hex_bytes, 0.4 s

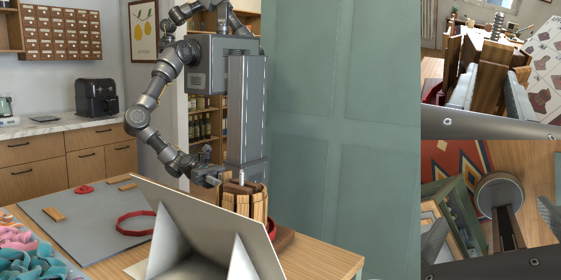R -230 41 2069, 0 100 0, 71 0 71, 110. L 46 393 1099, 57 0 -82, -82 0 -57, 33. Base. Camera 563, 0 22 97, 100 0 0

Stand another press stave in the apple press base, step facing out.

8008008008008008000007927FA806800800800C92800800800
